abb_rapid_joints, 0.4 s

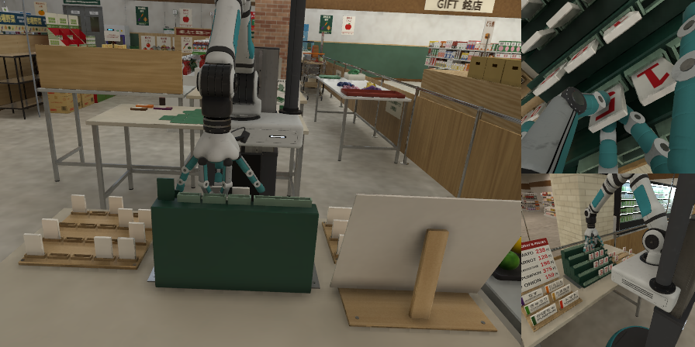R joints 2 25 105 0 49 -3, 579 -18 187, 0 0 -100, 100 1 0, 6, tips 0 -10 147, 100 -33 140, 7 9 147, -6 9 146, -90 -29 145. Torso joints 714. Base. Camera 1388 75 531, -94 1 -34, -1 100 4
MoveAbsJ [2.1,25.3,105.4,0.1,49.3,-2.6], vmax, fine, tool0;
g_MoveTo 5.6;
Set_thumb [0.0,-10.5,146.6];
Set_index [100.4,-32.9,139.6];
Set_middle [6.6,8.8,146.6];
Set_ring [-6.4,8.9,146.4];
Set_little [-89.6,-29.5,144.6];
Set_torso [713.6];
Set_base [0.0,0.0,0.0];

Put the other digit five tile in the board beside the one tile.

g_MoveTo 7.3;
Set_thumb [0.0,-11.5,146.7];
Set_index [101.1,-33.0,139.3];
Set_middle [6.7,9.9,146.7];
Set_ring [-6.5,9.9,146.4];
Set_little [-89.2,-29.5,144.7];
